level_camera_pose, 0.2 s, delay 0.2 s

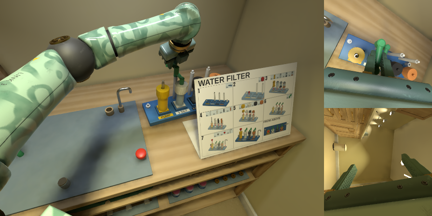R 113 679 -376, -77 -29 -57, 45 -88 -16, 110. L 40 311 549, -10 86 49, 86 -18 48, 13. Base. Camera 1424, 0 71 71, 100 0 0
R528670156423471443545412484110 L510578387490586549586482548013 B500500500

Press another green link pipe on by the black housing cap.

L510578387490586549586482548006 B537464499
